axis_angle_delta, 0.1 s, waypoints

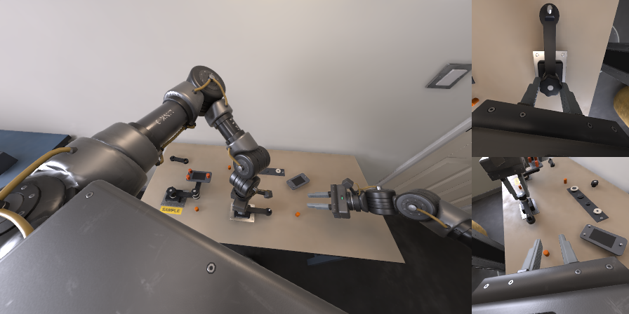R 473 -129 111, -10 81 -57, 99 12 1, 34. L 351 112 71, 0 0 -100, -100 -10 0, 39. Head 25 52. Camera 119 33 705, 56 26 -78, 43 -90 0

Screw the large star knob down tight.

right position: 0.0 -0.1 0.1; rotation: -0.23 0.08 -0.97 0.4
left position: 0.1 -0.2 0.1; rotation: 0.01 -0.01 -1.00 52.0; gripper: 3.3
head: -0.4 0.1
